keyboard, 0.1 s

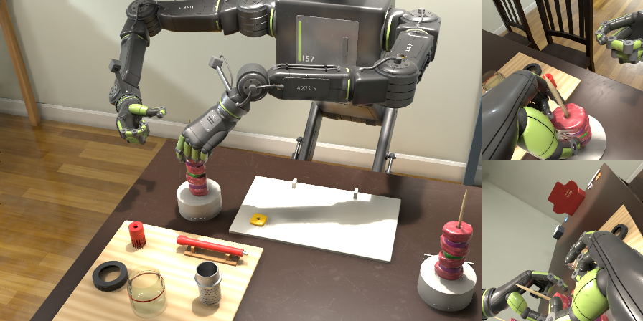R -233 706 1128, 83 -13 -54, -53 6 -84, 34, tips 16 13 109, 15 81 110, 7 43 74, -10 40 66, -21 39 60. L -139 752 1071, -21 93 30, 80 -1 60, 33, tips 15 -14 124, 15 -80 125, 6 -44 74, -10 -41 64, -22 -40 56. Base. Camera 917, -3 59 81, 100 5 0

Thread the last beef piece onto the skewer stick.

R> x1 L> d9 r4 s11 z11 thumb 0 7 0 index 0 -6 0 middle 0 0 1 little 0 0 1
